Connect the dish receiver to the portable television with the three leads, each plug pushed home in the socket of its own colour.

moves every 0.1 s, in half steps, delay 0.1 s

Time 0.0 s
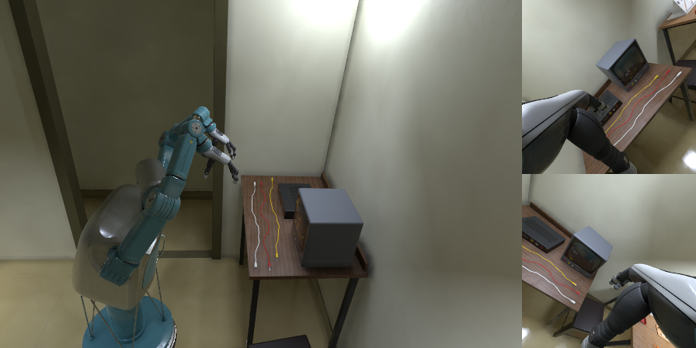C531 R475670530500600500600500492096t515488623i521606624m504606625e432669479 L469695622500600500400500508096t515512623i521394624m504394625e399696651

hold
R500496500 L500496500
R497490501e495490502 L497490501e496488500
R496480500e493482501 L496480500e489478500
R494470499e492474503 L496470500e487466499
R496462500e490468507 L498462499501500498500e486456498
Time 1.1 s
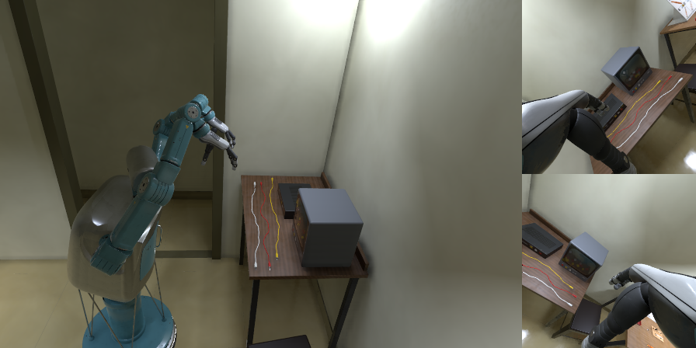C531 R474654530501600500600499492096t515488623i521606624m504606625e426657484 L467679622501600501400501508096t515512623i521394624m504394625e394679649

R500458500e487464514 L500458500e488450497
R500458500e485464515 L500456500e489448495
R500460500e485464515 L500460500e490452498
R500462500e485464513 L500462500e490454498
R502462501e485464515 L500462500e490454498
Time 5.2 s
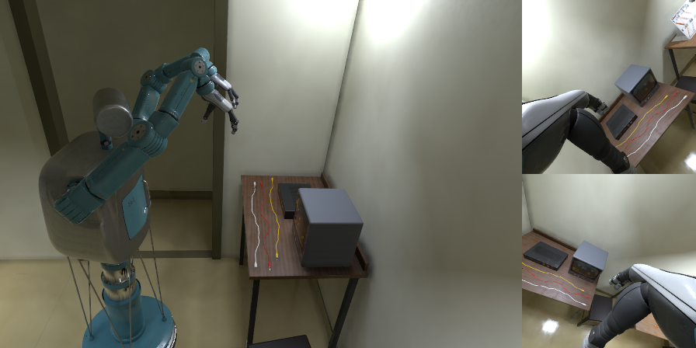C531 R473622541487598516597516481096t515488623i521606624m504606625e423617491 L469629622500600500400500508096t515512623i521394624m504394625e386617645

R542602446491466520500
R540614435489462519500
R534626430487458518500
R522638427487456518500
R508650423488454521500 L500500500
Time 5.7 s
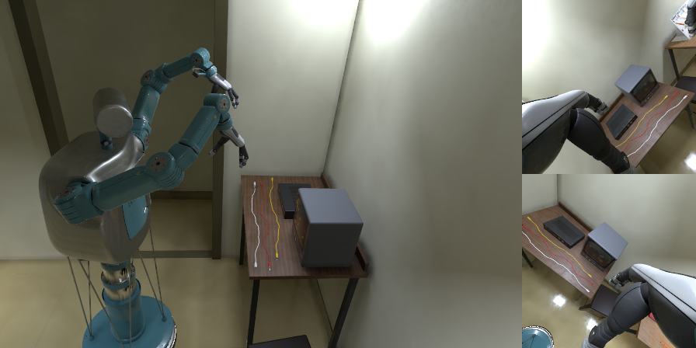C531 R482651526467594501594533508096t515488623i521606624m504606625e439635473 L469629622500600500400500508096t515512623i521394624m504394625e386617645

R494658421489452524500
R480664418492454523500
R469666418491460520500e495628423
R468666420489478515500e482628433
R475664423487502505500e468622440
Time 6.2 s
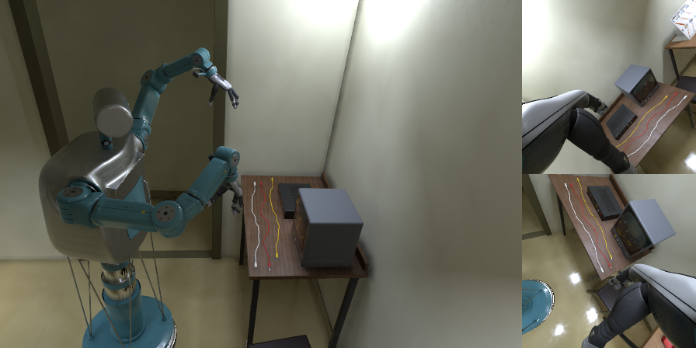C531 R478693504454586476576551540096t515488623i521606624m504606625e443666452 L469629622500600500400500508096t515512623i521394624m504394625e386617645

R483662426483522494500e457616445
R481656426481532489500e447610452
R473646424481534485500e437604454
R463634426480532482500e427594456
R453622429480530482500e422584458
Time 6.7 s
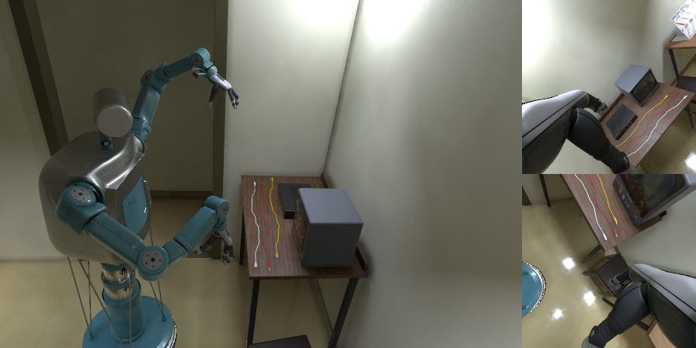C531 R472735484453584472583553518096t515488623i521606624m504606625e431697437 L469629622500600500400500508096t515512623i521394624m504394625e386617645

R443610431480528480500e417572460
R438596433480524480500e412562462
R434580437481520478500e411552464
R431566443483518479500e412542467
R432554447485514480500e415532469
